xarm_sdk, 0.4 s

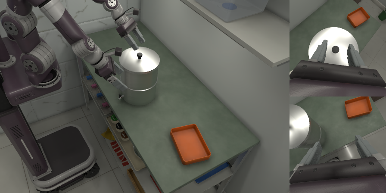R 322 -397 336, 55 -20 -81, -36 -93 0, 94. L 513 -231 345, 33 -58 -74, -87 -49 0, 56. Base. Camera -35 -1073 1051, 40 55 -73, 84 -55 4
right.set_servo_cartesian([321.7, -397.5, 336.4, -179.7, -35.7, -21.1])
right.set_gripper_position(850)
left.set_servo_cartesian([512.7, -230.8, 345.4, -179.7, -42.1, -61.1])
left.set_gripper_position(506)
base.move(0.0, 0.0, 0.0)

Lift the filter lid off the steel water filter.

right.set_servo_cartesian([321.9, -397.5, 336.2, -179.7, -35.7, -21.1])
left.set_servo_cartesian([517.6, -236.6, 297.6, -179.7, -42.1, -61.1])
